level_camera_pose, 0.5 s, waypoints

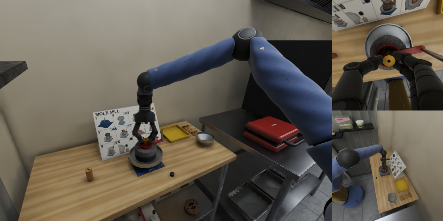R -94 496 742, 1 100 -1, 96 -1 27, 23, tips 0 -22 176, 15 23 177, -15 24 178. Base. Camera 666, 2 39 92, 100 -5 0
R477624436501600499596499527023t500500500i500500500m500500500 B500500500

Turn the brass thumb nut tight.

R477624436500600499572500430009t500511496i500493498m500491497
